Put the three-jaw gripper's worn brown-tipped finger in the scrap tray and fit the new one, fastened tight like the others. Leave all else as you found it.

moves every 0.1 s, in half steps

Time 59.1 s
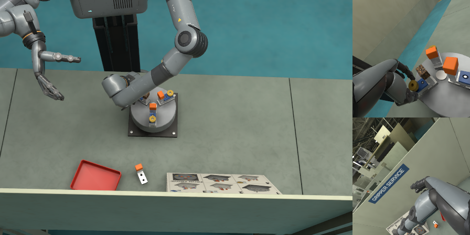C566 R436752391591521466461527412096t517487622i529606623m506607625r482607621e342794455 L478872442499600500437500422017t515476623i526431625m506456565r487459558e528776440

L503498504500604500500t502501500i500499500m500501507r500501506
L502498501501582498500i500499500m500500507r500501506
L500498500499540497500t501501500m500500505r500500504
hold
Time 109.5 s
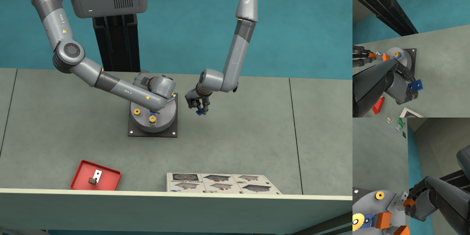C566 R489859436512597521413500550015t517530623i525562624m506562624r486543557e427782427 L545859416522586453565452442010t517472623i525437625m506455563r486457556e577760489

R498522499
R499528502
R499528502
R500524500
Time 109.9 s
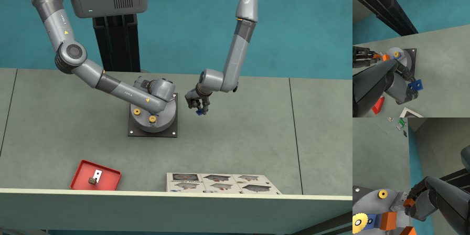C566 R489865436512597521413500550015t517530623i525562624m506562624r486543557e428785428 L545859416522586453565452442010t517472623i525437625m506455563r486457556e577760489

R500518500
R500510500
hold
hold
hold
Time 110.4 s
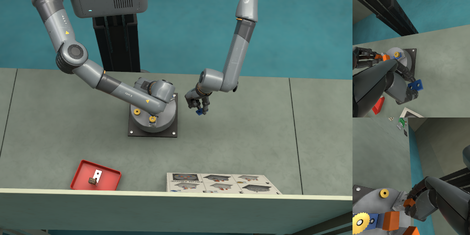C566 R489866436512597521413500550015t517530623i525562624m506562624r486543557e429787428 L545859416522586453565451442010t517472623i525437625m506455563r486457556e577760489

R499504502t501508498i500496499m500496499
Rt500499500i500499500m500499500
Ri500501500m500501500
Rt500499500i500502500m500502500
Rt500499500i500503500m500503500
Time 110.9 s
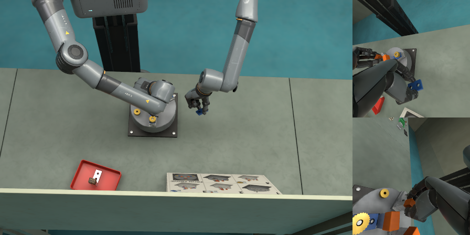C566 R489867436512597521413500550019t516528623i525563624m506563624r486543557e429787428 L545859416522586453565452442010t517472623i525437625m506455563r486457556e577760489

R500500500t500498500i500503500m500503500
Rt500493500i501507500m500508500r500499504
Rt500495500r500499505
Ri500505500r500499505
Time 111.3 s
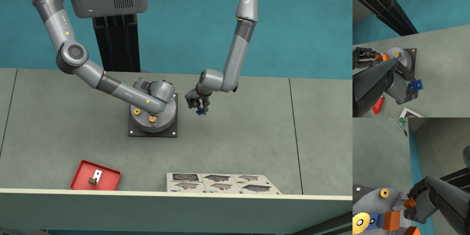C566 R489867436512597521413500550032t516522623i526570624m506571624r487542561e429787428 L545859416522586453565452442010t517472623i525437625m506455563r486457556e577760489

Rr500499505
Rr500499505
hold
hold
hold
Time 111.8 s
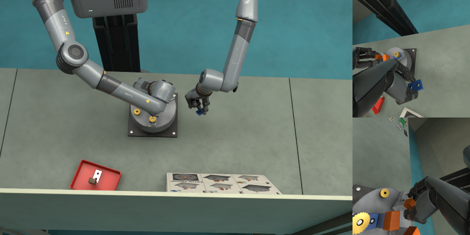C566 R489867436512597521413500550033t516522623i526572625m506572624r487541566e429787428 L545859416522586453565452442010t517472623i525437625m506455563r486457556e577760489

R498486499
R498464499
R483450489497510496500 L494486504502502501500
R460446473495524493500 L483464507504508502500
